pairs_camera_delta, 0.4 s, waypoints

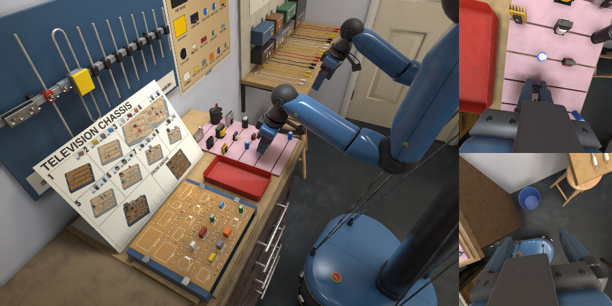R 372 -288 1133, -18 57 80, 64 -55 53, 94. L 113 -19 966, -18 62 76, 47 -62 62, 17. Base. Camera 707, -4 -72 -69

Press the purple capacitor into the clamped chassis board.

R: position x=+0 y=+0 z=+0 | L: position x=-17 y=-9 z=-63 rotation rx=-0.1 ry=-0.1 rz=+0.1 grip=-17 | base forward=+0 left=+1 turn_left=+0.0
